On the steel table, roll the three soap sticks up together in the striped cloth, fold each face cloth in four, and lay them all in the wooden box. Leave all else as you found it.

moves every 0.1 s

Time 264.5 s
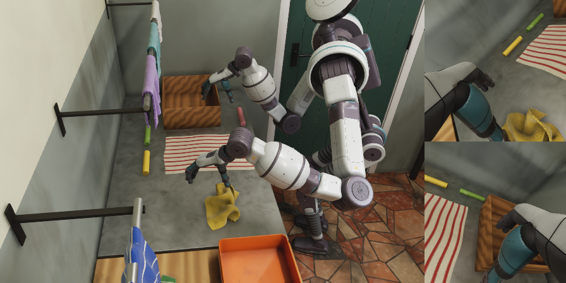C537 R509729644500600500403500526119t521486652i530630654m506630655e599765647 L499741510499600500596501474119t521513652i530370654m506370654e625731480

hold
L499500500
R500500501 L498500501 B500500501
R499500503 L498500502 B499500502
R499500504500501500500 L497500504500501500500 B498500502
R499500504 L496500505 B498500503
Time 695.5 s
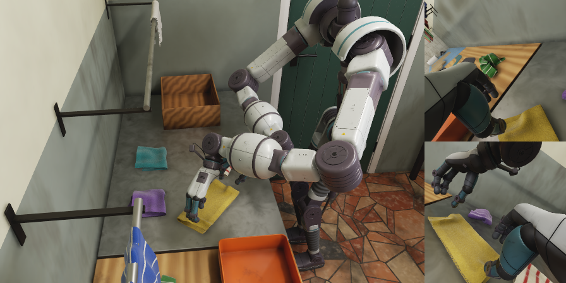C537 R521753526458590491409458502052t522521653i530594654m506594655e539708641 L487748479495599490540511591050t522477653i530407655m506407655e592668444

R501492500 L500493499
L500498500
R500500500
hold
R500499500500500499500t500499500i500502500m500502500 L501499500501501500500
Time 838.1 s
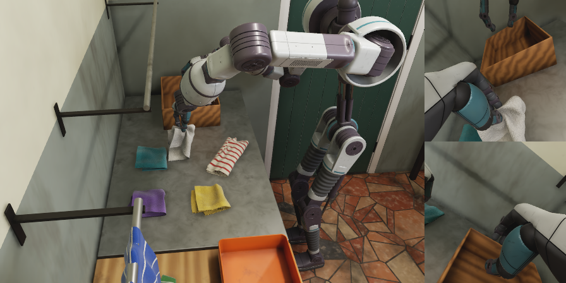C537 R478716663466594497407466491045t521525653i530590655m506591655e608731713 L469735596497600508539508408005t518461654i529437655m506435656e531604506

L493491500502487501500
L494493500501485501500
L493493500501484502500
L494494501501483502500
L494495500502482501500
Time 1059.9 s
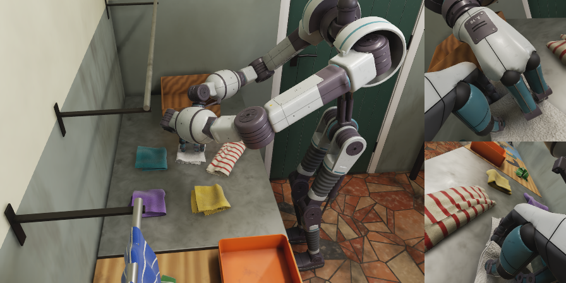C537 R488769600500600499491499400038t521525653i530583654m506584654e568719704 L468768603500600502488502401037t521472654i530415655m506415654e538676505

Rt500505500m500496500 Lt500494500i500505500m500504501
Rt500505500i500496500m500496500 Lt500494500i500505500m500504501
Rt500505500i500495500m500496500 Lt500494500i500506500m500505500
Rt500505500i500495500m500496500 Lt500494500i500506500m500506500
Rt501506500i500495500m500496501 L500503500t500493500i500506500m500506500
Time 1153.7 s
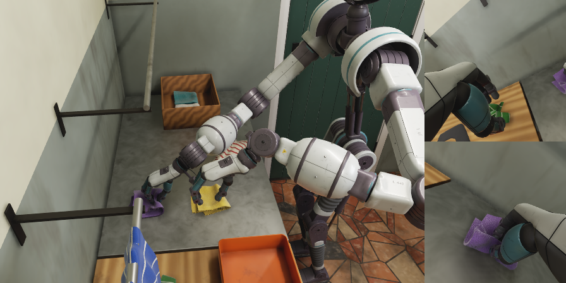C537 R447768510484599498402483490007t523555652i530582654m506585653e549715609 L500702451475597493593525526042t521473653i530411655m506410654e640666408

R497499500
R496496500500500498500
R495493500e491491501
R496490500e488488503
R496488500500500499500e488488504
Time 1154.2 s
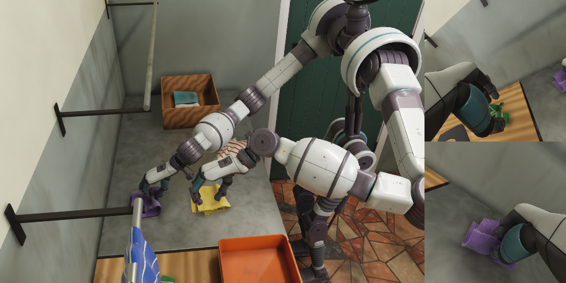C537 R445764510485599499402485490007t523556652i530582654m506584653e545712609 L499702451475597493593526526042t521473653i530411655m506410654e640666408

R498488500e491490503
R498488500e493493502
R499486500
R500486501
R500483502
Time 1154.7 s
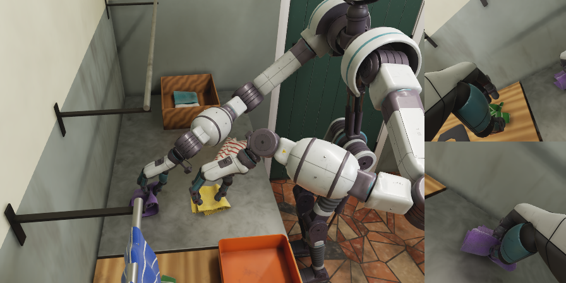C537 R444756511486599498402486490007t523556652i530582654m506584653e542708611 L499702451475597493593526526042t521473653i530411655m506410654e640666408

R500480503500500499500
R501478505
R500476506
R500475506
R500475507e493492508
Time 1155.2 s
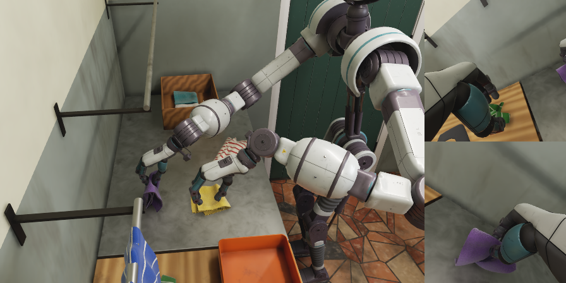C537 R444744513486599498401486490007t523556652i530582654m506584653e540706614 L499702451475597493593526526042t521473653i530411655m506410654e640666408

R500475507e492492508
R499475507e493492507
R500478506
R500479506
R500483505
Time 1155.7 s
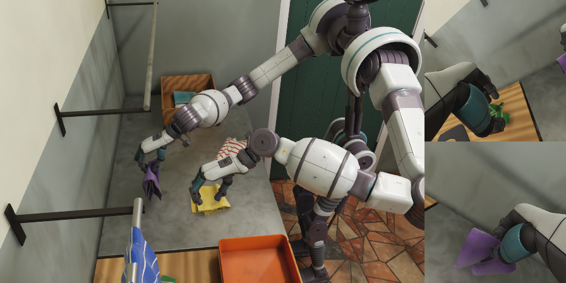C537 R444731517486599498401486490007t523556652i530582654m506584653e536702617 L499702451475597493593526526042t521473653i530411655m506410654e640666408

R500488504
R500491503
hold
R500499500
hold
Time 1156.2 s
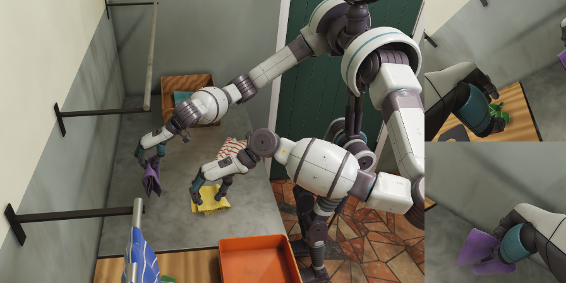C537 R444728518487599499401486490007t523556652i530582654m506584653e536702618 L499702451475597493593525526042t521473653i530411655m506410654e640666408

hold
hold
hold
hold
hold
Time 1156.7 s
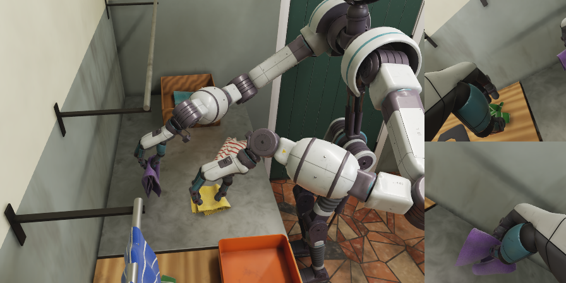C537 R444728518487599499401486490007t523556652i530582654m506584653e536702618 L499702451475597493593525526042t521473653i530411655m506410654e640666408

hold
hold
hold
hold
hold
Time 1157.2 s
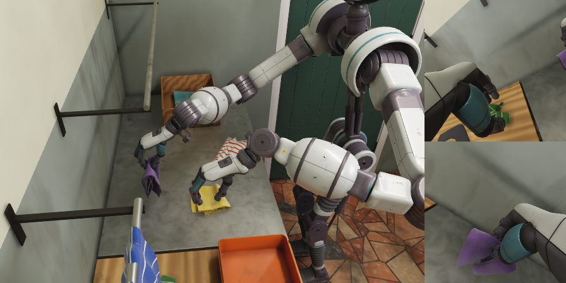C537 R444728518487599499401486490007t523556652i530582654m506584653e536702618 L499702451475597493593525526042t521473653i530411655m506410654e640666408

hold
hold
hold
hold
hold
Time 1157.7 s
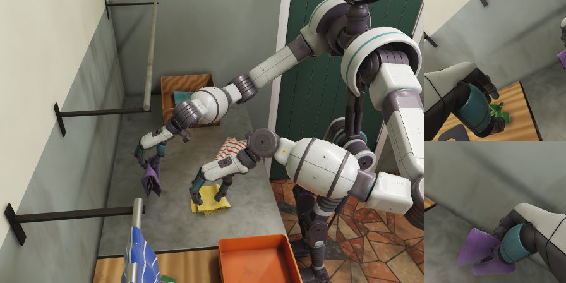C537 R444728518487599499401487490007t523556652i530582654m506584653e536702618 L499702451475597493593525526042t521473653i530411655m506410654e640666408

hold
hold
hold
hold
hold
R502496508
